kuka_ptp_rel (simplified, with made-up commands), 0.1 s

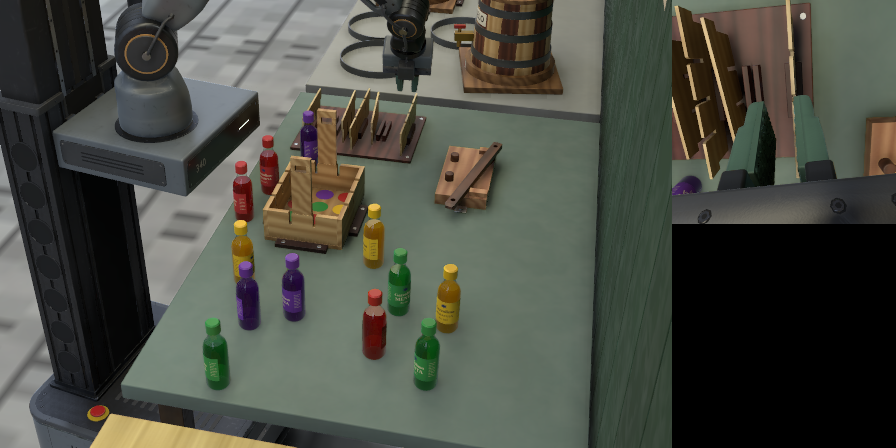R joints -32 37 97 34 44 83, 451 332 139, -11 39 -91, 97 26 -1, 18. Torso joints 529. Base. Camera 1018 -1358 993, -33 76 -56, 92 39 -1

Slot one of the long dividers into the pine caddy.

PTP_REL {A1 -1.04, A2 1.67, A3 -1.54, A4 0.93, A5 -0.99, A6 1.69}
